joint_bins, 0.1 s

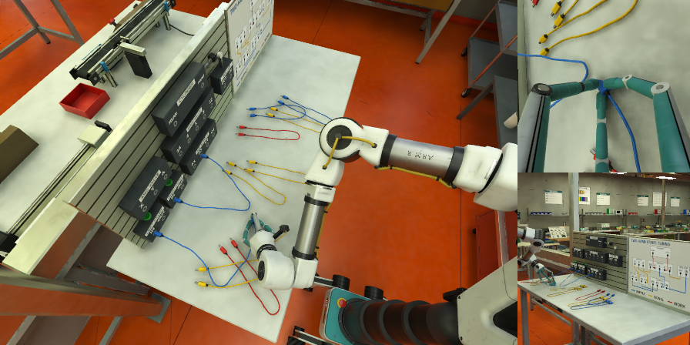R joints 76 17 -122 100 46 -99 -25, 568 -148 13, 39 -60 -70, -39 58 -72, 9, tips 0 -14 201, 10 0 197, -10 1 197. Torso joints 474. Base. Camera 471 135 899, 14 -47 -87, -95 -32 2

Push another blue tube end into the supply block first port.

128 128 128 128 128 128 128 13 128 129 127 128 128 128 128 128 128 128 128 128 128
